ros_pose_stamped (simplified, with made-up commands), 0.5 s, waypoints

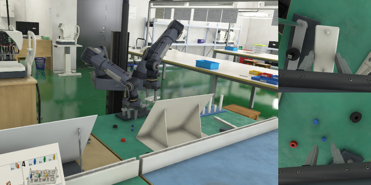R 525 -55 821, -22 13 -97, -53 -85 0, 32. L 396 107 898, -6 9 -99, 80 60 1, 51. Base. Camera 1974 -493 1389, -92 30 -26, 29 95 7
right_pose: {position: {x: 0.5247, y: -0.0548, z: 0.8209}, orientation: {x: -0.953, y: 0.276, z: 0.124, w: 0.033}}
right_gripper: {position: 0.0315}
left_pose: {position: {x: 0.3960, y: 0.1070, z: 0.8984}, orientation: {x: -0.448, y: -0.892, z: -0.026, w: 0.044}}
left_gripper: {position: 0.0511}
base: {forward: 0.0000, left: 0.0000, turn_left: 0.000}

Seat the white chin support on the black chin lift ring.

right_pose: {position: {x: 0.5247, y: -0.0548, z: 0.8210}, orientation: {x: -0.953, y: 0.276, z: 0.124, w: 0.033}}
left_pose: {position: {x: 0.3698, y: 0.0261, z: 0.9162}, orientation: {x: -0.545, y: -0.837, z: -0.026, w: 0.042}}
left_gripper: {position: 0.0417}
base: {forward: 0.0000, left: -0.0001, turn_left: 0.000}
